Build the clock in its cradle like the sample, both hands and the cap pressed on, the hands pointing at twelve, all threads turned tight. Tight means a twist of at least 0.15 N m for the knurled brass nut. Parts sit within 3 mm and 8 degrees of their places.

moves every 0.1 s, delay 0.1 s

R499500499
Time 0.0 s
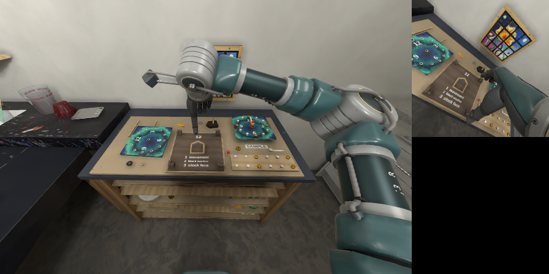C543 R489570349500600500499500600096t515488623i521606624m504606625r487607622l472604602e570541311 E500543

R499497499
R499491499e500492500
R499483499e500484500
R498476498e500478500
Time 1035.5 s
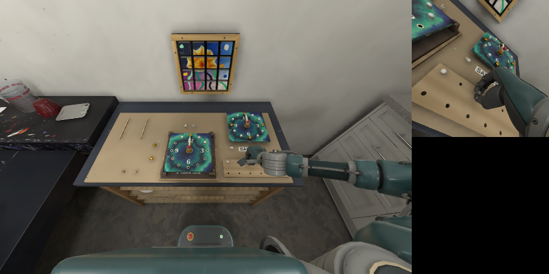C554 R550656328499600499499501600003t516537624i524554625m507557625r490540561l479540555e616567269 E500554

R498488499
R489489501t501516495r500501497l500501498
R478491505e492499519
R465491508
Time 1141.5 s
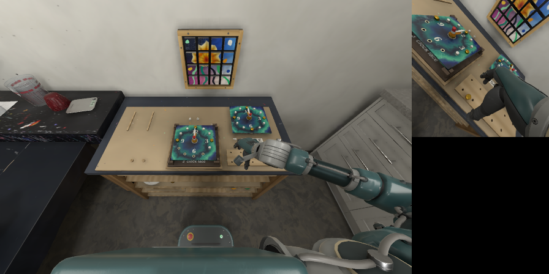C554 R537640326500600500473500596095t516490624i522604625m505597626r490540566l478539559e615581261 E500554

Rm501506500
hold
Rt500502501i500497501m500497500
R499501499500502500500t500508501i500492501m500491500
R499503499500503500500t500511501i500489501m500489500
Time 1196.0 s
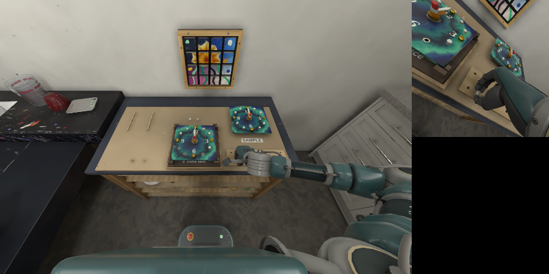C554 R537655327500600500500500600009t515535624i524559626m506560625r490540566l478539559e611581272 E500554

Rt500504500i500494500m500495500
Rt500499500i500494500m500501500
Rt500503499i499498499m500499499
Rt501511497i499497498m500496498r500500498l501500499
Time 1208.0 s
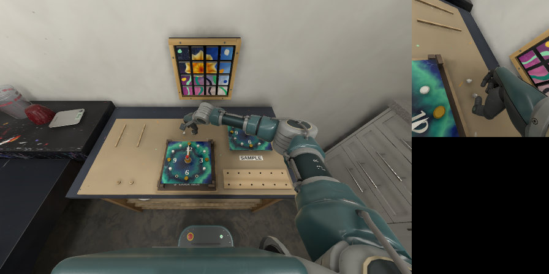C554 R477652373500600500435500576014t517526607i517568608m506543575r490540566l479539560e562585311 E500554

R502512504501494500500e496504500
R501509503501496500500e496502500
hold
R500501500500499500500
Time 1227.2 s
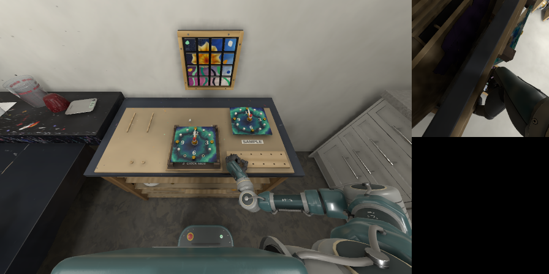C554 R539658334546518587411500546014t517526606i517568608m507543574r490540566l479539559e604598268 E500554

R499490499
R499487499
R499485499
R499485499
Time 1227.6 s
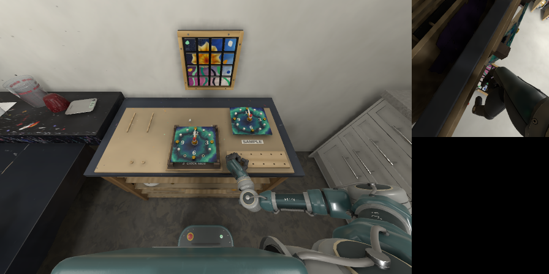C554 R539653334546518587411500547014t517526606i517568608m507543574r490540566l479539559e606596268 E500554

R499487499
R499490500
R499494500
R499497499
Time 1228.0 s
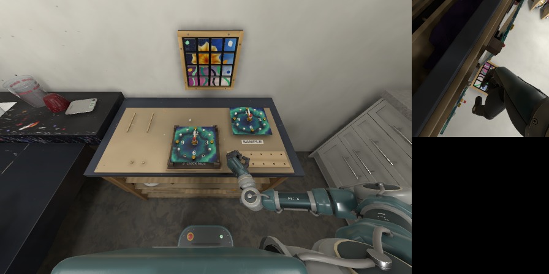C554 R539649334546518587411500547014t517526606i517568608m507543574r490540566l479539559e607594267 E500554

hold
hold
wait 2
R498498499497501502500
R498496500493502505500
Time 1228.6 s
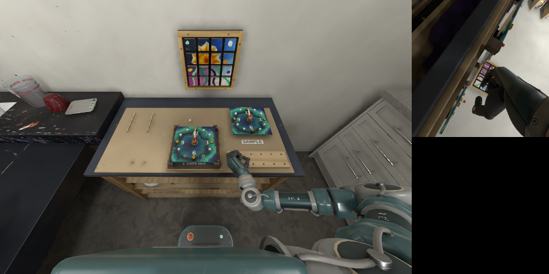C554 R539649334546518587412500547014t517526606i517568608m507543574r490540566l479539559e607594267 E500554

R498494500489503507500
R499494500487503508500
R498493499485503509500
R498493500484503510500
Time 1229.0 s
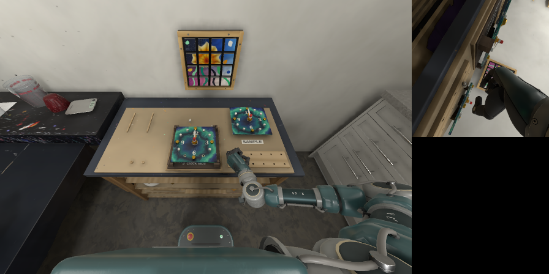C554 R538647334546539579414499551014t517526606i517568608m507543574r490540566l479539559e609590267 E500554

R498493500484504511500e507482503
R498493501484504511500
R498493501483504510500
R499493500483503510500
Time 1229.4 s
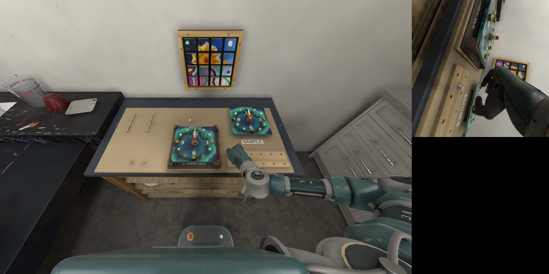C554 R538646334543560567416498555014t517526606i517568608m507543574r490540566l479539559e611585268 E500554

R499495500483502510500
R500497500484501510500
R500499499484499510500
R501501499483498510500
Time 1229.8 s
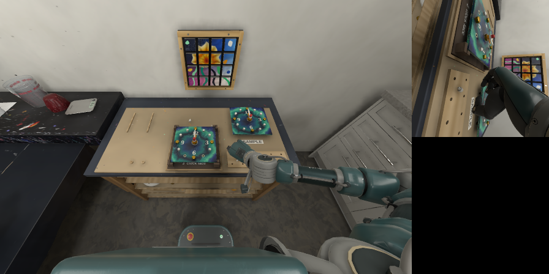C554 R538645333533582547418501557014t517526606i517568608m507543574r490540566l479539559e614576268 E500554

R501502499483497510500
R501503499483496511500
R500503499484496511500
R500503499484497511500
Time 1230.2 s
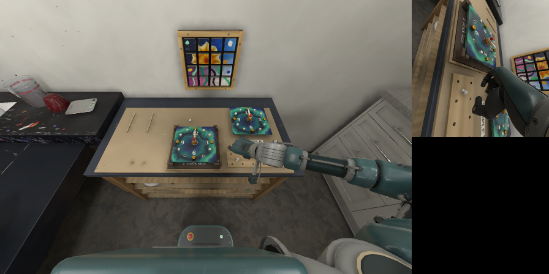C554 R538647333518594528414501552014t517526606i517568608m507543574r490540566l479539559e616570268 E500554

R500504499484497510500
R501503499486497509500e499488507
R500502499488498507500
R499502499490498506500
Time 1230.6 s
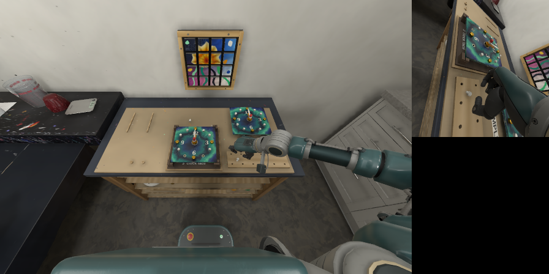C554 R538648332506599509412501548014t517526606i517568608m507543574r490540566l479539559e615566270 E500554

R499502498492498505500
R499501499495499504500
hold
R498500498499500500500
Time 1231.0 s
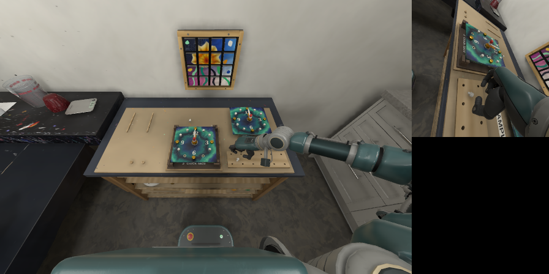C554 R538649332500600501412500547014t517526606i517568608m507543574r490540566l479539559e614566272 E500554

hold
hold
hold
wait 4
R499509498
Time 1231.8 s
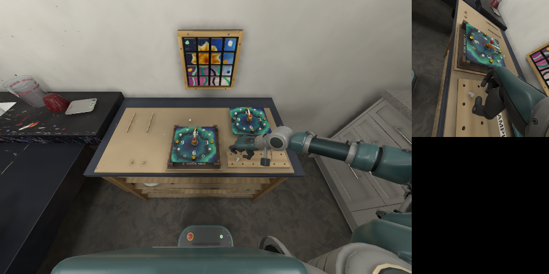C554 R538649332500600500412500547014t517526606i517568608m507543574r490540566l479539559e614566272 E500554

R499517498500501500500
R499518499
R498513499500501500500
R498507499
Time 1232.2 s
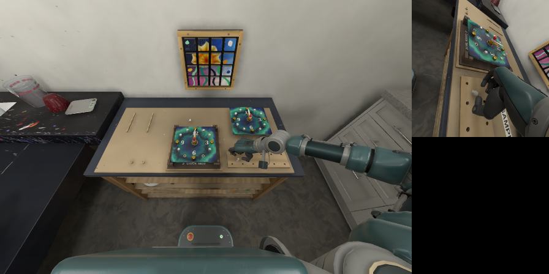C554 R538655332500600500412500547014t517526606i517568608m507543574r490540566l479539559e614568273 E500554

hold
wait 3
R499500499t500501500i500499500
R499503500500501500500t500503499i500496498m500500499r500500499l500500499
R499505500t500501500i500499500m500501500r500500501l500499500
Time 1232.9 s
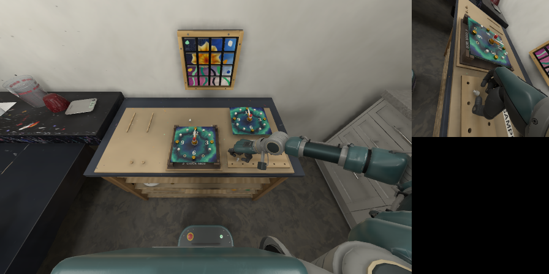C554 R538657331500600500412500548014t517526606i517567608m507543574r490540566l479539559e613569273 E500554

R499506500t500503499i500497499m500500499r500500499l500500499
R499505499t500500501i500500501m500500501r500500501l500500501
R499505499t500502499i500497499m500500499r500500499l500500499
R499505499t500499501i500501501m500500501r500500501l500500501e499498503
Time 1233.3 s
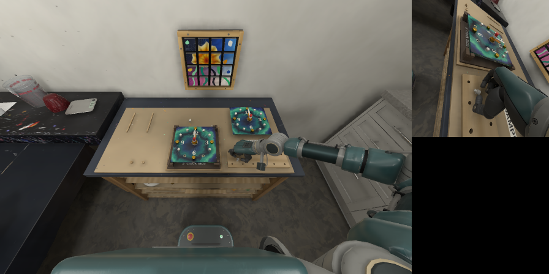C554 R538659332500600500413500549010t517529606i518565607m507543574r490540566l479539559e613570274 E500554

R498504499e499498503
R498503499
R499503499
R499502499
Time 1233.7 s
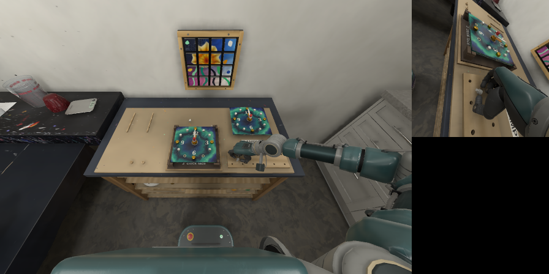C554 R538661332500600500413500548011t517528606i518566608m507543574r490540566l478539560e612570275 E500554

R499501499
R499501499
R499502499
hold
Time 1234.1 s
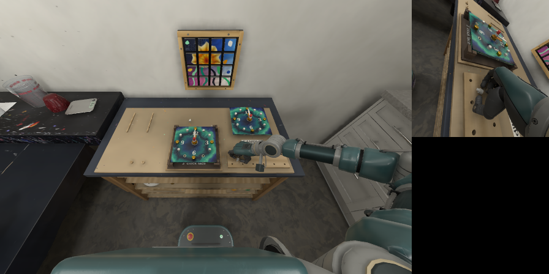C554 R538662332500600500413500549011t517528607i518566608m507543574r490540566l478539560e612570275 E500554

R499499499
hold
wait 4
R499500497t500505500i500495500
R499500497500501500500
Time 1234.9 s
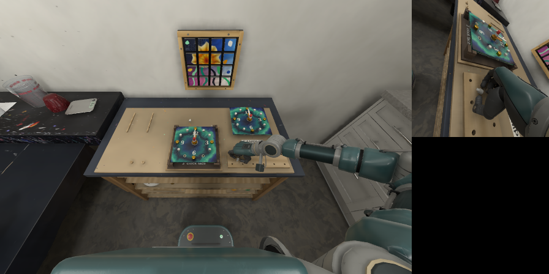C554 R538662332500600500413500549010t517529607i518565608m507543574r490540566l478539560e612570275 E500554

Ri500495500
Ri501495500
Rt501501500i501495500
Rt501502500i501495500
